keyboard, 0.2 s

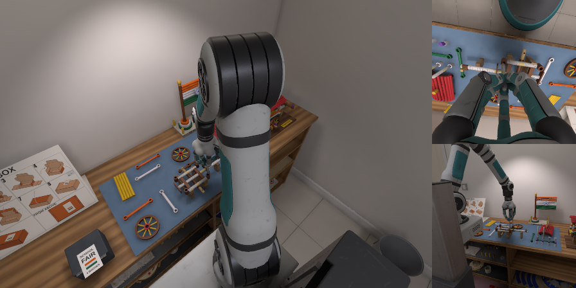R -35 695 531, 1 100 0, -100 1 8, 5, tips 0 -10 146, 9 -3 147, 7 9 146, -6 9 147, -10 -3 147. Base. Camera 887, 0 74 67, 100 0 0

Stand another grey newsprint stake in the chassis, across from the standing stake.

> a1 f2 k1 j2 x5
